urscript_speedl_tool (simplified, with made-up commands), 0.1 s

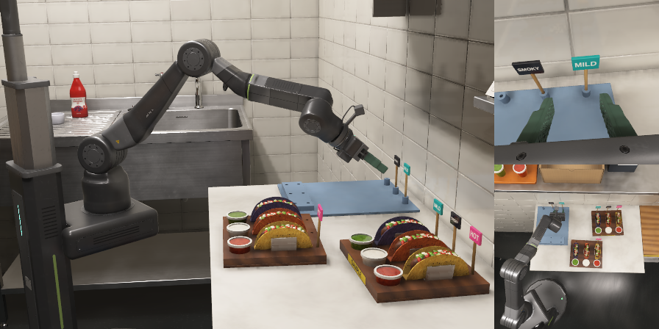R 349 445 1560, 79 61 6, 7 0 -100, 54. Base. Camera 561, -1 27 96, 100 2 0

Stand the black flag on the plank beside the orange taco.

speedl(in_tool([0.061, -0.160, 0.089, 0.00, 0.00, 0.00]), a=5)
rq_move(129)
set_base([0.000, 0.000, 0.00])
